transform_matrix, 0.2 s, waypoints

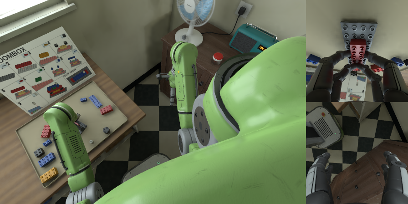R 356 -331 918, 4 1 -100, 89 -45 3, 126, tips 18 -74 147, 18 74 147, -18 74 147, -18 -74 147. L 524 197 837, 40 21 -89, -50 87 -1, 25, tips 17 21 145, 18 -19 144, -18 -5 145, -18 4 146. Base. Camera 79 -36 1539, 39 -25 -89, -54 -84 0
right matrix: 0.446 0.894 0.038 0.356 0.894 -0.447 0.014 -0.331 0.030 0.028 -0.999 0.918; gripper: 0.126; thumb: 0.018 -0.074 0.147; index: 0.018 0.074 0.147; middle: -0.018 0.074 0.147; ring: -0.018 -0.074 0.147
left matrix: -0.773 -0.496 0.396 0.524 -0.448 0.868 0.214 0.197 -0.450 -0.012 -0.893 0.837; gripper: 0.025; thumb: 0.017 0.021 0.145; index: 0.018 -0.019 0.144; middle: -0.018 -0.005 0.145; ring: -0.018 0.004 0.146
base: 0.000 0.000 0.000

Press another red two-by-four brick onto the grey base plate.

right matrix: 0.446 0.894 0.035 0.358 0.894 -0.447 0.013 -0.331 0.027 0.026 -0.999 0.917
left matrix: -0.782 -0.493 0.381 0.522 -0.446 0.870 0.210 0.197 -0.435 -0.005 -0.900 0.828; gripper: 0.011; thumb: 0.018 0.014 0.143; index: 0.018 -0.009 0.141; middle: -0.018 0.005 0.140; ring: -0.018 -0.006 0.141
